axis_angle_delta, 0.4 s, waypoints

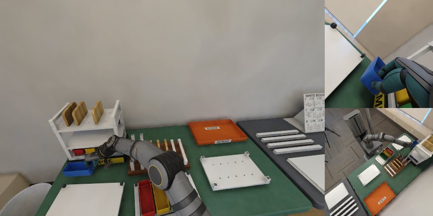R 494 456 831, 4 24 -97, 11 96 25, 0, tips 13 33 104, 18 45 105, 3 44 106. Base. Camera 30 149 1440, 85 -10 -52, -12 -99 0

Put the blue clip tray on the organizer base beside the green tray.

position: -5.4 -0.6 4.5; rotation: 0.05 -0.05 -1.00 25.8; gripper: 0.0; thumb: 0.1 1.1 -0.4; index: -0.1 -0.8 -0.3; middle: 0.0 -0.6 -0.3
base: 0.0 0.0 0.0
